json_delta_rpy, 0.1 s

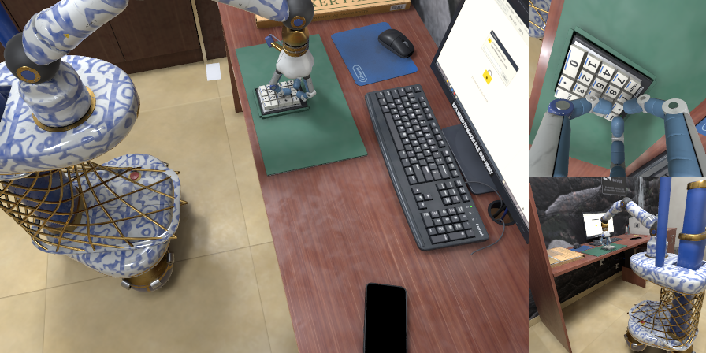R 649 6 788, 0 0 -100, 99 16 0, 18, tips 0 -17 132, 15 9 133, -15 9 133. Base. Camera 563 -784 1672, -1 52 -85, 100 -6 -4

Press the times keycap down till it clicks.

{"arm": {"grip": 0.07, "thumb": {"thumb_x": 0.0, "thumb_y": 1.7, "thumb_z": 0.0}, "index": {"index_x": -1.7, "index_y": -1.2, "index_z": -0.4}, "middle": {"middle_x": 1.8, "middle_y": -1.6, "middle_z": -0.4}}}
